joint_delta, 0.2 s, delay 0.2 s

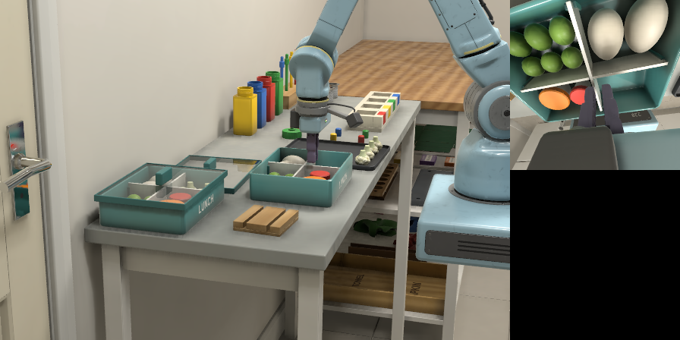R joints -16 23 -8 133 0 28 -6, 415 53 68, -1 0 -100, -1 -100 0, 10. Torso joints 521. Base. Camera 54 1686 516, 27 -92 -28, -96 -28 0

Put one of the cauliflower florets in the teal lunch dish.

R622459498558495479388515 B500500500
